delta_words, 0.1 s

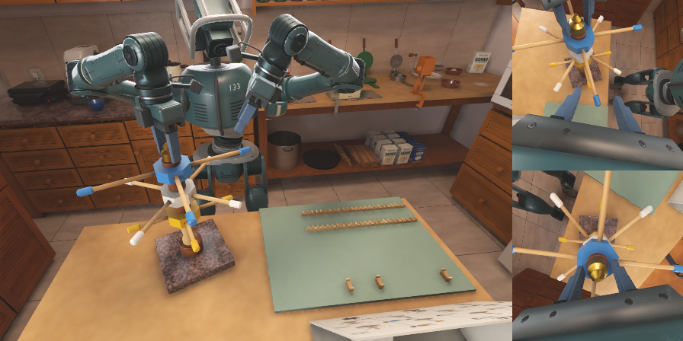R -204 297 516, -1 100 -1, 71 0 -71, 47. L -41 257 586, -50 87 2, 4 0 100, 58. Base. Camera 655, -2 56 83, 100 3 0

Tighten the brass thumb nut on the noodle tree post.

R ccw 9 close 40 L right 0 B500500500
